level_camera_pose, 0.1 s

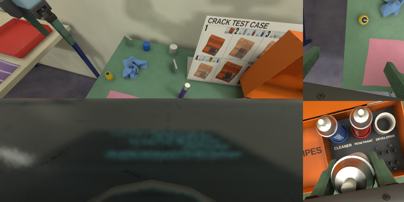R 695 297 -9, 11 92 36, 96 -1 -28, 52. L -319 220 338, 4 100 7, 91 0 -42, 110. Base. Head 0 66. Camera 520, 0 91 41, 100 0 0
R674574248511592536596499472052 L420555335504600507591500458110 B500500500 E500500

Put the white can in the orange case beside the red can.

R680574244511592536596499472042 L420555334 E501499
